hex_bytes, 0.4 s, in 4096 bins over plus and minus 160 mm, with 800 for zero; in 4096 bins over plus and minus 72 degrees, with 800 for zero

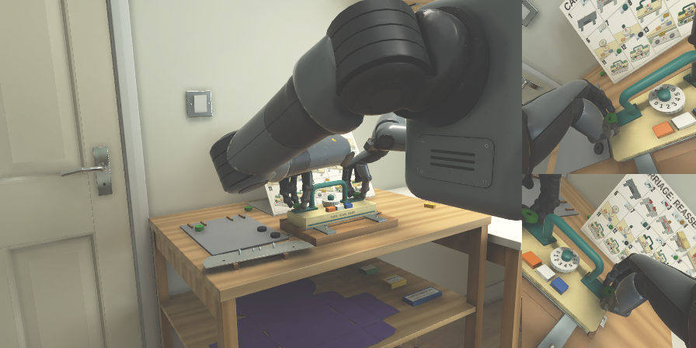R 270 279 1152, 2 100 0, -61 2 79, 22, tips 15 28 123, 25 66 124, 6 67 124, -13 41 58. L 89 276 1057, 0 100 1, 57 1 -82, 21, tips 18 -28 123, 25 -64 124, 6 -66 125, -13 -40 61. Base. Camera 356, -1 18 98, 100 4 0

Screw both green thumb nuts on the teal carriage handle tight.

7F37F48017F680244AC758157F88028017D68018008117FE8017F18657FF7FA7F88077FF448CFA7F17D47F38037DF8088008297F8800800832800800800
